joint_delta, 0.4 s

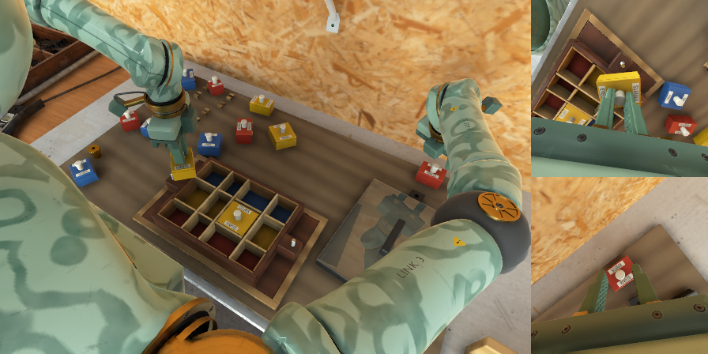R joints 97 29 -92 49 -132 76 29, 747 -337 93, 39 -18 -90, -42 -91 0, 36. L joints 119 36 -109 125 122 -90 50, 413 128 140, -1 1 -100, 89 46 0, 15. Torso joints 220. Base. Camera 114 -270 639, 53 34 -78, 54 -84 0

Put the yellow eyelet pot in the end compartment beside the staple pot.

R500499498502494497507500 L460316558408517484364494 B500500500
